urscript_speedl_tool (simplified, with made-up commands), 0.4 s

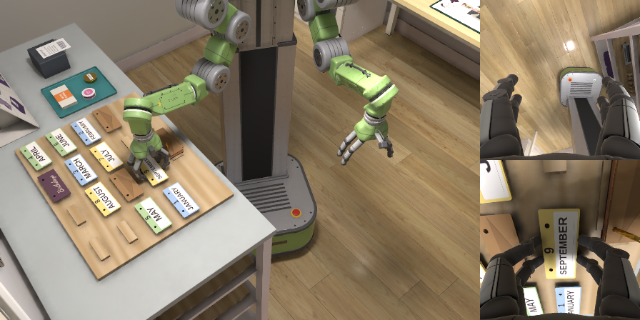R -309 1249 1039, 0 100 0, 82 0 57, 54, tips 18 -35 146, 18 35 146, -18 35 146, -18 -35 146. L 364 1187 1034, 0 100 0, -98 0 -20, 126, tips 18 74 147, 18 -74 147, -18 -74 147, -18 74 147. Base. Camera 1285, -1 76 65, 100 2 0

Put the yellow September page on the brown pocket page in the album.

right: speedl(in_tool([0.026, -0.010, -0.125, 0.00, 0.00, -0.03]), a=5)
right: rq_move(175)
right: set_thumb([0.000, 0.000, 0.000])
right: set_index([0.000, 0.000, 0.000])
right: set_middle([0.000, 0.000, 0.000])
right: set_ring([0.000, 0.000, 0.000])
left: speedl(in_tool([0.000, 0.000, 0.000, 0.00, 0.00, 0.00]), a=5)
left: rq_move(0)
left: set_thumb([0.000, 0.000, 0.000])
left: set_index([0.000, 0.000, 0.000])
left: set_middle([0.000, 0.000, 0.000])
left: set_ring([0.000, 0.000, 0.000])
set_base([0.000, 0.000, 0.000])
